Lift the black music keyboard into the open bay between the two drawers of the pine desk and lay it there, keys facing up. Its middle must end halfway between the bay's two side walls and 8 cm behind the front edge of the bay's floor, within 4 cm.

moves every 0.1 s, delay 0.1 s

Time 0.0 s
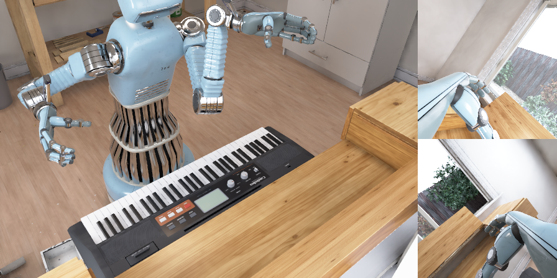C540 R411668451598518493493496400108t516523626i525655627m507655627r489656622l472656603e336697552 L559620503524523406403511478108t516477626i525345627m507345627r489344622l472344603e500687523

hold
R499501500 L501502501500500501500
R498503500501500499500 L503506502499500502500e506504503
R496506500503501498500 L506513503498501504500e511509506
R494509500505502498500 L509520505497501507500e514512509
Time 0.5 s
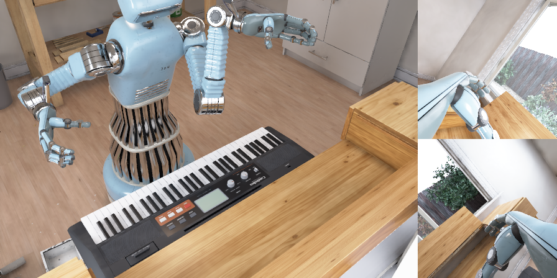C540 R410669451598517493493497400108t516523626i525655627m507655627r489656622l472656603e336697552 L560622503524523406403508478108t516477626i525345627m507345627r489344622l472344603e501688523

R491513500507502497500 L513527507496502510500e519516514
R489517500508502496500 L517534510496502512500e522520518
R488521501509503495500 L521541513495502514500e513522517
R487523501510503494500 L524544514494502515500e502521513
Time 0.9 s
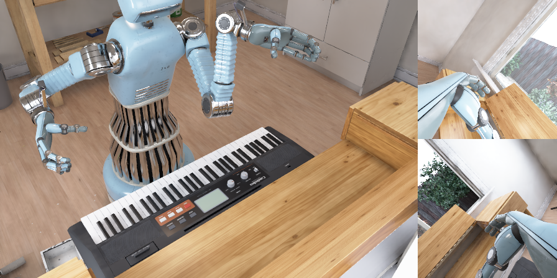C540 R406677451599512491489511401108t516523626i525655627m507655627r489656622l472656603e338698558 L567637507517519403403488481108t516477626i525345627m507345627r489344622l472344603e509698531

R487523502511503494500 L525545516494502515500e498518511
R488523504512503494500 L526545519495501515500e506520517
R490522506511503494500 L524543523495501514500e511521522
R492521508511503494500 L522541527495500513500e507518519
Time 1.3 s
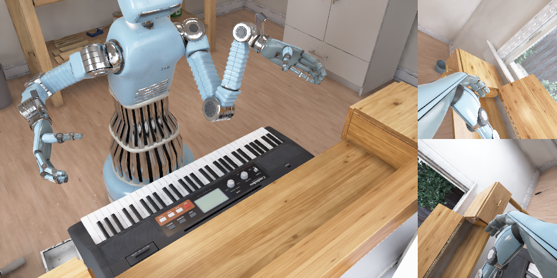C540 R401686452599505488487527405108t516523626i525655627m507655627r489656622l472656603e339698562 L577654514511514402406468485108t516477626i525345627m507345627r489344622l472344603e510705536

R492522509511503494500 L518540530495500512500e503515515
R493521509511503494500 L515540533495500512500e507519522
R493521509511503494500 L513539536495499511500e513526536
R493521509511503494500 L511537539496499511500e513530547
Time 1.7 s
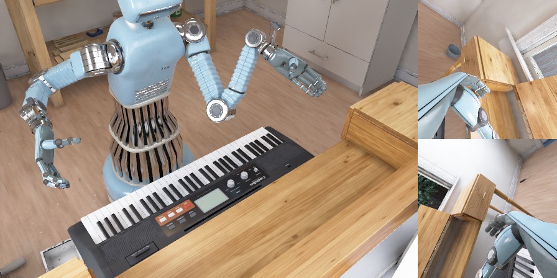C540 R397695455599498483486544411108t516523626i525655627m507655627r489656622l472656603e341698568 L584672527508506401414451490108t516477626i525345627m507345627r489344622l472344603e512713545

R493521509511503493500 L507536540496499510500e509530552
R493521509511503493500 L503535541496499510500e503529555
R492522508511503493500 L499534541495499510500e497526556
R492521507511503493500 L495531542495499510500e491523558
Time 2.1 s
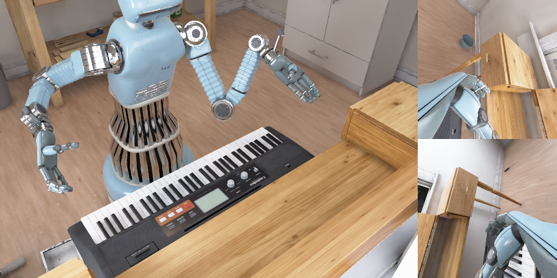C540 R394704459597491478487559421108t516523626i525655627m507655627r489656622l472656603e342697573 L586687545509500400423437493108t516477626i525345627m507345627r489344622l472344603e516726567

R491522507511503494500 L489530542495498511500e485520560
R491522507510503494500 L484528543495498511500e478517561
R491522507510503493500 L480525543494499511500e471512561
R490522506511503493500 L478524542494499511500e464507561
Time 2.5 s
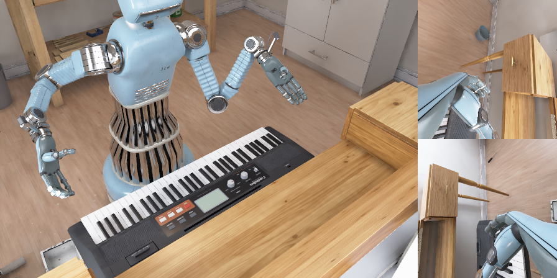C540 R390715462594484470492574433108t516523626i525655627m507655627r489656622l472656603e344697577 L579701566513492401436423498108t516477626i525345627m507345627r489344622l472344603e505736599

R490522506511503493500 L475522542494498512500e459502561
R491522506510503493500 L473520541493497513500e455496559
R490522506510503493500 L473519541492497514500e452489556
R490523506511503493500 L474517541492497514500e455487544
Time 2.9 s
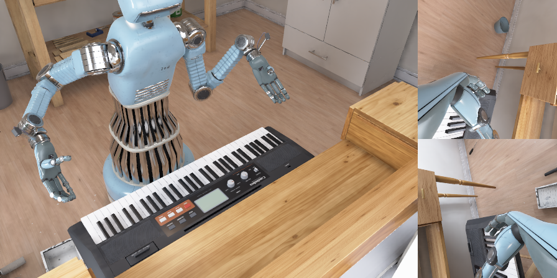C540 R385725464591479463498584446108t516523626i525655627m507655627r489656622l472656603e345697578 L568710584519484403452412504108t516477626i525345627m507345627r489344622l472344603e485734625

R491523506511503493500 L475515541491496515500e462487530
R491522506510503493500 L478515542491496515500e465484529
R490522506510503492500 L482516542491496515500e471484525
R490523506510503492500 L486517541491496514500e480488516
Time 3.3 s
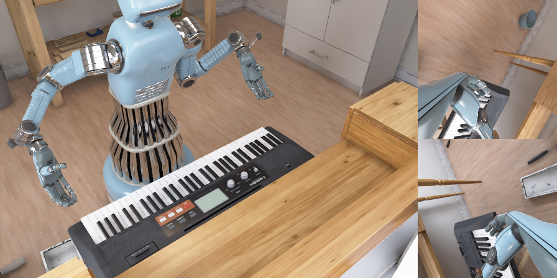C540 R381733466587476456505591459108t516523626i525655627m507655627r489656622l472656603e345698577 L559715600529477407470406513108t516477626i525345627m507345627r489344622l472344603e472730635

R490523506510503493500 L489521534493496512500e486493507
R491522506510503493500 L492526526495497510500e489498501
R491523506510503493500 L494532515496497507500
R492524505509503494500 L494537504497498505500
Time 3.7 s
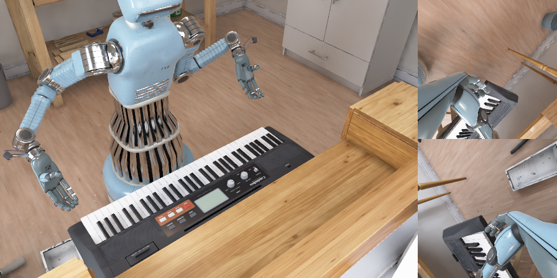C540 R377743468581473449515595473108t516523626i525655627m507655627r489656622l472656603e345700576 L555725614538473412485404523108t516477626i525345627m507345627r489344622l472344603e465726639

R493526504507503495500 L494541494498499504500e483498494
R495528503505502496500 L494545487e479492502
R498528502504501497500 L493546484e480491504
R501527498503501498500 L494546482e485492504
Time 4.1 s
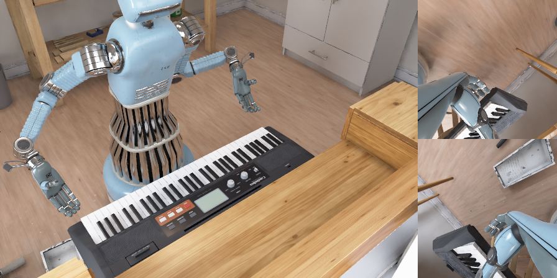C540 R374757470577472443522596482108t516523626i525655627m507655627r489656622l472656603e347705572 L552746610540471413488404526108t516477626i525345627m507345627r489344622l472344603e456724637

R505524494 L496543481e492494505
R508521491 L500537479e499496506
R509516489 L504530478e504497508
R510511487 L507524479e508497510
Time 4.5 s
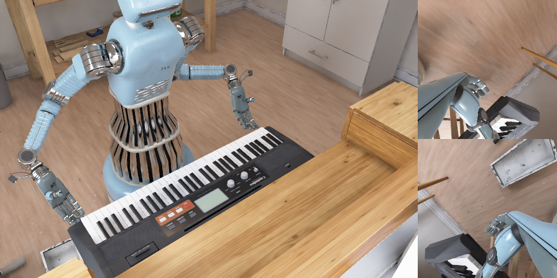C540 R377766466577472442523596483108t516523626i525655627m507655627r489656622l472656603e350711567 L552763601540471413488404526108t516477626i525345627m507345627r489344622l472344603e455723639

R509507487 L508517481e510498510
R508504488 L509510484e511498510
R506502491 L508505488e510497509
R504501494 L506502492501500500500e508497508
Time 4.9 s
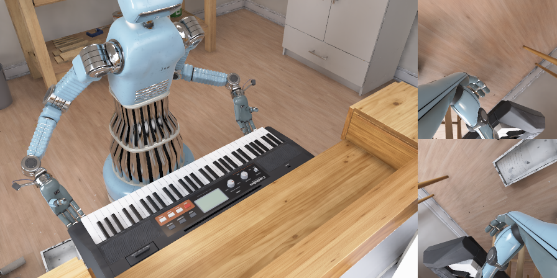C540 R380768461577472442522596483108t516523626i525655627m507655627r489656622l472656603e351713563 L555768594541471413488404526108t516477626i525345627m507345627r489344622l472344603e459722642

R502501497 L504501496e504498505
hold
hold
L500499499
R502500498 L502499497
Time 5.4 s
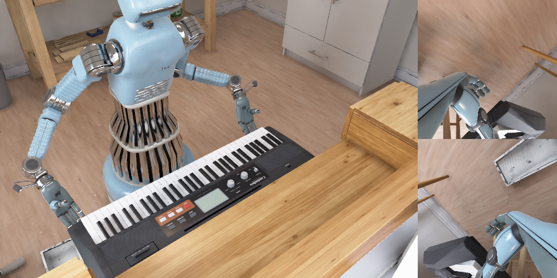C540 R381769460577472442522596483108t516523626i525655627m507655627r489656622l472656603e351713562 L557769593541472413488404525108t516477626i525345627m507345627r489344622l472344603e461722644

R504500495 L504500494e506498505
R507500490 L507501489e511496510
R509500485 L510501485e515497510
R512500481 L513500481e520497511
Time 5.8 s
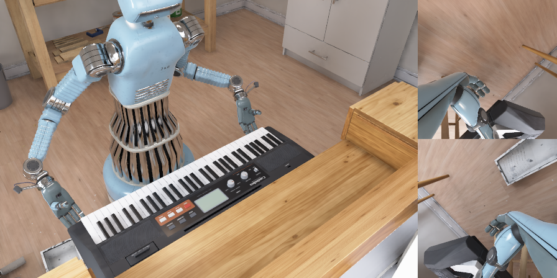C540 R383769458577472442522596483108t516523626i525655627m507655627r489656622l472656603e351714560 L559769590540472413488404525108t516477626i525345627m507345627r489344622l472344603e463721646

R515500479 L515500479e525496511
R516500478 L516501478e524500505
R515501479 L515501478e520505497
R513501481 L513500481e516506494
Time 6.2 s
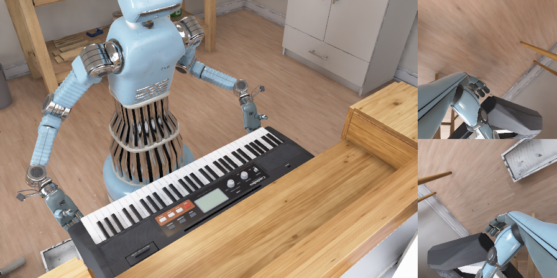C540 R389769449577472442522596483108t516523626i525655627m507655627r489656622l472656603e351716553 L565769581540472413488404526108t516477626i525345627m507345627r489344622l472344603e473720650

R511500484t500505500i500494500m500494500r500494500l500497503 L512500485t500495500i500506500m500506500r500506500l500503503e514506494
R509500488t500509502i500488500m500488500r500488500l500491503 L509501488t500491502i500512500m500512500r500512500l500509503e511504495
R506500491t500510501i500488500m500488500r500488500 L506500491t500489501i500512500m500512500r500512500e508503496
R504500494t500510500i500488500m500488500r500488500l500488500 L504499494t500490500i500512500m500512500r500512500l500512500e505502497
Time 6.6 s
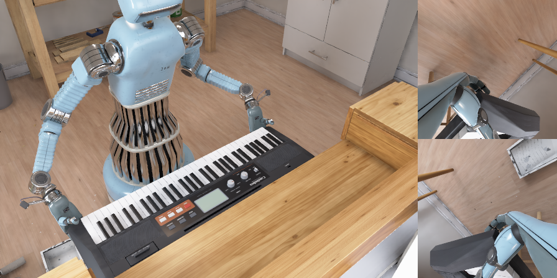C540 R394769442577472442522596483105t516527627i525648627m506649627r489649622l472651606e353718546 L570769574540472413488404526105t516473627i525352628m506351627r489350622l472349606e479723647

R503501497t500512500i500488500m500488500r500488500l500489499 L503500497t500488500i500512500m500512500r500512500l500511499
Ri500488500m500488500r500488500l500489499 L501500499i500512500m500512500r500512500l500511499
Ri500488500m500488500r500488500l500489499 Li500512500m500512500r500512500l500511499
Rt500496500i500499500m500500501r500499500l500495500 Lt500504500i500501500m500500501r500501500l500505500
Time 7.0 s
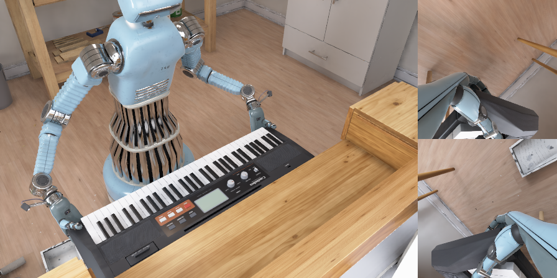C540 R396769440577472442522596483079t516538629i525633627m506633627r489634622l472636606e353718545 L572769572541472413488404525079t516462629i525367627m506367627r489366622l472364606e481723646

R500502501500500499500t500500502i500496501m500498500r500499500 Lt500500502i500504501m500501500r500501500
Rt500508503i499492501m500497500r500498500 L500502500498501500500t500492502i499507501m500503500r500502500
Rt500514501i499489500m500494499r500497500 Lt500486501i499511500m500506499r500503500
Ri499490500r500497500 Lr500503500
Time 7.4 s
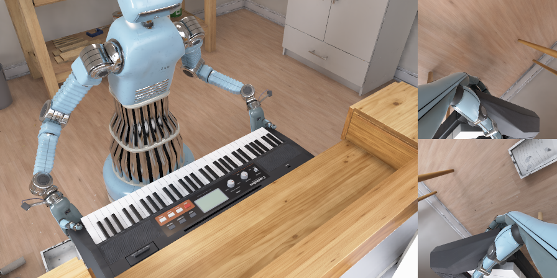C540 R396769440577474442521597484075t516539630i525630628m506631627r489633622l472631606e352718545 L572769572541474412489404524076t516462629i525370628m506369627r489367622l472369606e481723647

Rt500509499i499489500m500494500r500496500l500499500 L499501500t501490500i499512500m500506500r500504500l500501500
Rt501507499i499488500 Lm500506500r500505501
Rm500493500
Rl500499500
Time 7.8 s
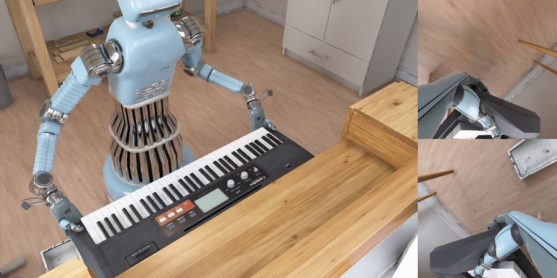C540 R396769440577476441519597485069t516545629i524630628m506631627r489632622l472630606e351717544 L572769572541476412489403522069t516455630i524370628m506370627r489368622l472370606e482722648

Rt500507500i500487500 Li500512500r500504500
R500501500
R500500500497500495500 L499500500495500499500
R500499500496500494500 L499499500494500498500
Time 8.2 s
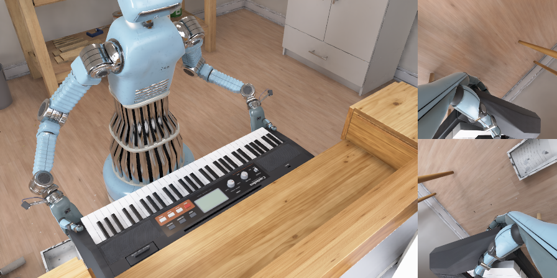C540 R396769440577477441518597485070t516544629i525630628m506631627r489632622l472629606e351716544 L572769572541476412489403521069t516455630i525370628m506370627r488368623l472370606e482722648

R500496501496499494500 L499497500493501497500
R500493501495500494500 L499493500493500497500
R500488500494500493500 L499488500492500497500
R501480499494500492500 L500481499491500496500
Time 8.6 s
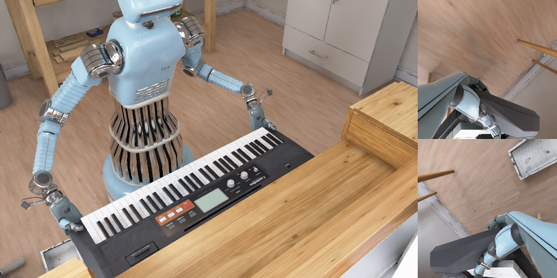C540 R395768441577475442519597483071t516545629i525633627m507633627r489634622l472630606e351717546 L571768572540474412488403523069t516454630i525368627m507368627r488366622l472370606e480722648

R502472497493500492500r500495501l500498501 L502473497491500496500
R503465496494500493500t500506500i499485501m500491500r500496501 L503465495492500496500
R503463497495501493500 L502464496493500497500
R503461497 L502461496493500497500t499496499i499516501m500510500r500506501
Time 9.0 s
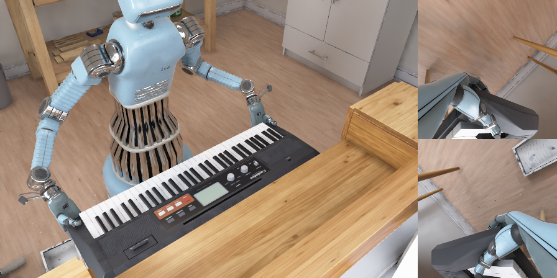C540 R396758440577470443522595480071t516547629i525634627m507634627r489636622l472631606e348714548 L572758572539470413485405527069t517453630i525367627m507367627r488366622l472370606e480720651

R502460498495500494500 L502461496493500497500
R502459497 L502459496
R502458497496500494500 L502458496493500498500
R502458498496500494500 L502458497492500497500
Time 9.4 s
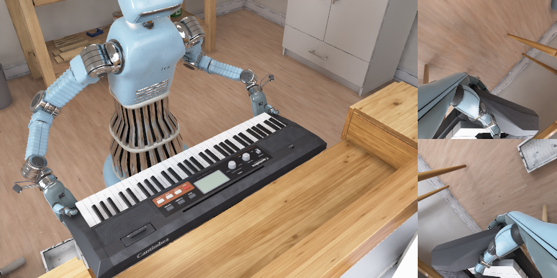C540 R397744439576468444523595478070t516548629i525634627m507634627r489636622l472631606e344709548 L573744571539468414484405528071t516454629i525367627m507367627r488365622l472369606e481716655

R502457498 L502457497
R502458498496500494500 L501457497
R501460498496500494500 L501460496493501497500
R501465498496500494500 L501465496
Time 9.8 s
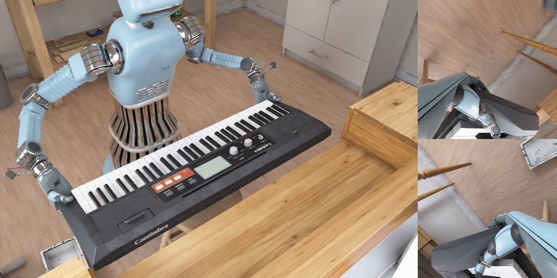C540 R397726438576466444525594477070t516548629i525634627m507634627r489636622l472631606e337699547 L573726570539467414483406529071t516454629i525367627m507366627r488365622l472369606e486710660

R501471498 L501471497493500498500
R501479499 L500479498493500498500
R500485500 L500485499
R500491500
